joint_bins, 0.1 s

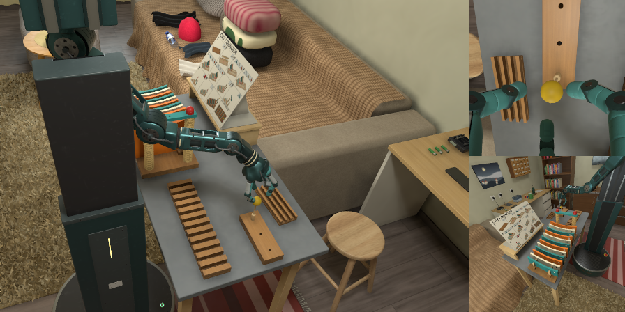R joints 111 31 56 -12 -35 -164, -130 -537 944, -11 -19 -97, 49 84 -22, 54, tips 0 -35 153, 31 18 152, -31 18 152. Torso joints 839. Base. Camera -980 64 2014, 65 -37 -66, -40 -91 11

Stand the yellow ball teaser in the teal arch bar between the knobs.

128 128 127 128 129 128 92 128 128 128 128 128 128 128 128 128 128 128 128 128
